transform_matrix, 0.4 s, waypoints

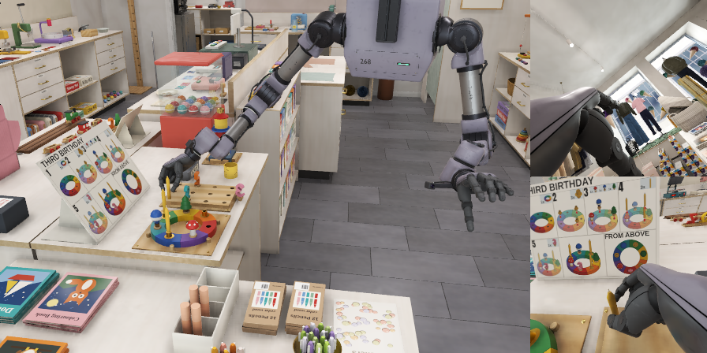R 404 -664 51, 63 12 -77, 5 -99 -12, 10, tips 15 29 124, 22 65 125, 5 43 75, -11 40 66, -27 38 60. L 602 333 269, 84 29 -45, -42 -16 -89, 96, tips 15 12 123, 26 -105 124, 5 -106 125, -16 -106 122, -40 -102 103. Base. Camera 1654 290 779, -83 -38 -41, -42 91 -1
right matrix: 0.778 0.050 0.626 0.404 -0.034 -0.992 0.121 -0.664 0.627 -0.115 -0.770 0.051; gripper: 0.010; thumb: 0.015 0.029 0.124; index: 0.022 0.065 0.125; middle: 0.005 0.043 0.075; ring: -0.011 0.040 0.066; little: -0.027 0.038 0.060
left matrix: 0.336 -0.420 0.843 0.602 -0.942 -0.163 0.295 0.333 0.014 -0.893 -0.450 0.269; gripper: 0.096; thumb: 0.015 0.012 0.123; index: 0.026 -0.105 0.124; middle: 0.005 -0.106 0.125; ring: -0.016 -0.106 0.122; little: -0.040 -0.102 0.103
base: 0.000 0.000 0.000

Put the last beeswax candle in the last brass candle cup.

right matrix: 0.778 0.050 0.626 0.403 -0.034 -0.992 0.121 -0.664 0.627 -0.115 -0.770 0.051; gripper: 0.008; thumb: 0.015 0.031 0.124; index: 0.022 0.063 0.125; middle: 0.005 0.043 0.074; little: -0.027 0.038 0.059
left matrix: 0.336 -0.420 0.843 0.602 -0.942 -0.163 0.295 0.333 0.013 -0.893 -0.450 0.269
